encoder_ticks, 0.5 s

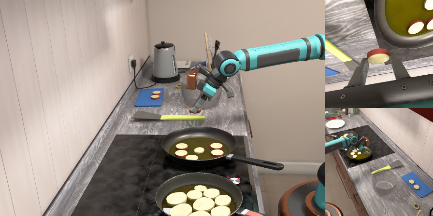R joints 13 -6 102 -12 52 20, 691 -176 129, 49 -27 -83, 48 88 -1, 46. Camera 1311 1169 717, -31 -88 -37, -93 35 -5
2190,1976,3203,1915,2640,2280,46

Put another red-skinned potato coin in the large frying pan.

2088,1965,3291,1859,2585,2392,45
